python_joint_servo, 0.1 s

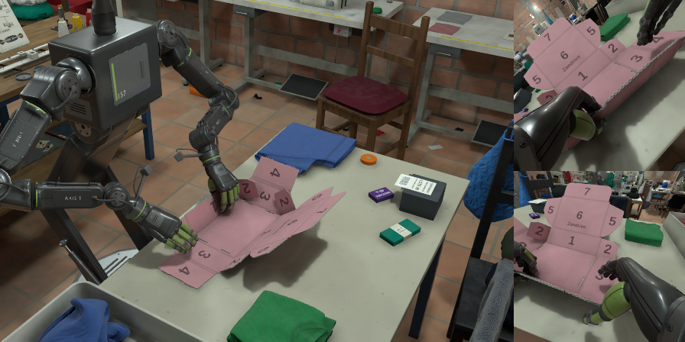R joints 6 63 -42 122 27 -34 75, 386 -183 55, 4 54 -84, 100 -6 1, 85, tips 15 -4 125, 21 97 126, 4 97 125, -13 97 122, -28 97 106. L joints 30 29 -70 115 5 -69 61, 390 16 21, 6 -10 -99, -95 30 -8, 0, tips 16 -42 121, 20 -56 124, 4 -54 123, -13 -54 122, -28 -56 109. Torso joints 438. Base. Camera 1168 -1151 1059, -41 73 -54, 87 50 2
right.servo_j([0.108, 1.091, -0.729, 2.122, 0.467, -0.590, 1.309])
right.gripper.move(0.085)
right.move_thumb(0.015, -0.004, 0.125)
right.move_index(0.021, 0.097, 0.126)
right.move_middle(0.004, 0.097, 0.125)
right.move_ring(-0.013, 0.097, 0.122)
right.move_little(-0.028, 0.097, 0.106)
left.servo_j([0.518, 0.513, -1.230, 2.001, 0.079, -1.209, 1.068])
left.gripper.move(0.000)
left.move_thumb(0.016, -0.042, 0.121)
left.move_index(0.020, -0.056, 0.124)
left.move_middle(0.004, -0.054, 0.123)
left.move_ring(-0.013, -0.054, 0.122)
left.move_little(-0.028, -0.056, 0.109)
torso.move(0.438)
base.move(0.000, 0.000, 0.000)

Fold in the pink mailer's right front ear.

right.servo_j([0.112, 1.091, -0.731, 2.121, 0.472, -0.592, 1.307])
right.move_thumb(0.015, -0.003, 0.124)
right.move_index(0.021, 0.096, 0.125)
left.servo_j([0.518, 0.515, -1.256, 1.968, 0.072, -1.183, 1.085])
left.move_thumb(0.018, -0.061, 0.113)
left.move_index(0.020, -0.043, 0.119)
left.move_middle(0.004, -0.050, 0.122)
left.move_ring(-0.013, -0.053, 0.122)
